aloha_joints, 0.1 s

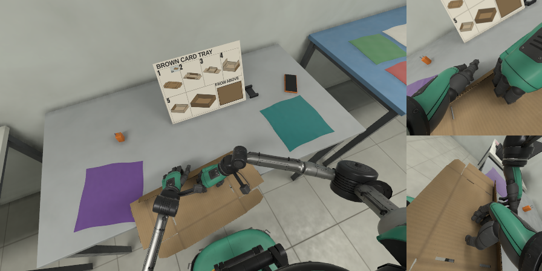R joints 47 28 -69 92 72 -56 -37, 406 31 817, 0 0 -100, 5 100 0, 41, tips 16 19 124, 21 75 125, 4 75 125, -12 75 122, -28 77 109. L joints 7 33 -26 113 21 -62 39, 452 134 833, -1 -24 -97, -100 3 0, 0, tips 64 -96 80, 23 -81 105, 5 -82 112, -13 -69 105, -31 -69 91. Torso joints 313. Base. Camera 201 111 1601, 49 -15 -86, -34 -94 -4
[0.129, 0.576, -0.453, 1.981, 0.371, -1.086, 0.678, 0.00, 0.064, -0.096, 0.080, 0.023, -0.081, 0.105, 0.005, -0.082, 0.112, -0.013, -0.069, 0.105, -0.031, -0.069, 0.091, 0.820, 0.493, -1.204, 1.605, 1.252, -0.976, -0.651, 0.43, 0.016, 0.019, 0.124, 0.021, 0.075, 0.125, 0.004, 0.075, 0.125, -0.012, 0.075, 0.122, -0.028, 0.077, 0.109, 0.313, 0.000, 0.000, 0.000]

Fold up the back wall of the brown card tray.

[0.184, 0.565, -0.447, 1.934, 0.410, -1.101, 0.656, 0.00, 0.064, -0.096, 0.079, 0.023, -0.081, 0.105, 0.004, -0.084, 0.111, -0.013, -0.067, 0.103, -0.031, -0.069, 0.091, 0.806, 0.487, -1.212, 1.573, 1.246, -0.958, -0.670, 0.44, 0.015, 0.020, 0.125, 0.020, 0.079, 0.126, 0.005, 0.075, 0.125, -0.012, 0.075, 0.122, -0.028, 0.077, 0.109, 0.313, 0.000, 0.000, 0.000]
